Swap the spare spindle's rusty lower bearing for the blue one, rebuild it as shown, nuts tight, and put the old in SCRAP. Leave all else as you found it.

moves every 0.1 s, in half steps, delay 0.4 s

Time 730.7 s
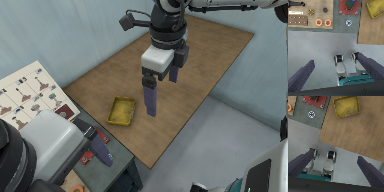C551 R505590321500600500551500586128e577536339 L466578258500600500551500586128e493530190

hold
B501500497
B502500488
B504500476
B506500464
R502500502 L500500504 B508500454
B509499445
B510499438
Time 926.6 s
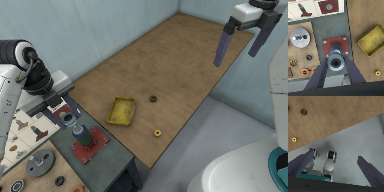C551 R569590358500600500595500531128e635536323 L428615317500600500567500574047e428573247

L500536500e497508492
L500528500e499502494
L500518500
L500508500
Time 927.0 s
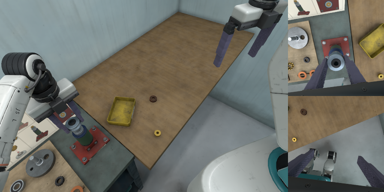C551 R569590358500600500595500531128e635536323 L428623317500600500567500574047e427576245

hold
hold
L500500500
hold
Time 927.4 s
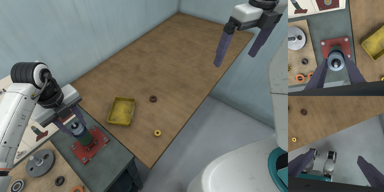C551 R569590358500600500595500531128e635536323 L428629317500600500567500574047e426578244

hold
hold
L500500500500500500519
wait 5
L500494500
L500480500
L500464500500494500500
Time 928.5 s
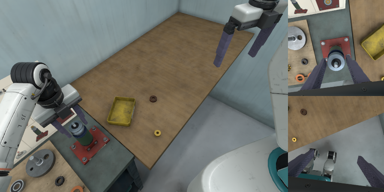C551 R569590358500600500595500531128e635536323 L428629317500600500567500574066e426578244

L500448500500480500500
L502444500500462500500
L508454501500442500500
L521466504498428500500e509476509
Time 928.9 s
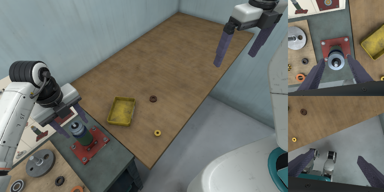C551 R569590358500600500595500531128e635536323 L428627317500600500567500574066e426577244

L541476506500426500500e509474509
L557482506500426500484e509478509
L567490507500424500500e509480511
L576496510500424500500e512476515
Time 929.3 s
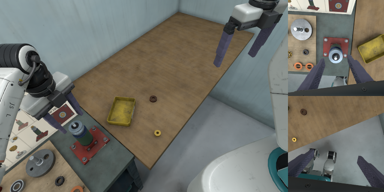C551 R569590358500600500595500531128e635536323 L429616317500600500543500590066e428573246

L590502510500426498500
L600508511500426498500
L602514513502424498500
L602522513502424498500e523466530
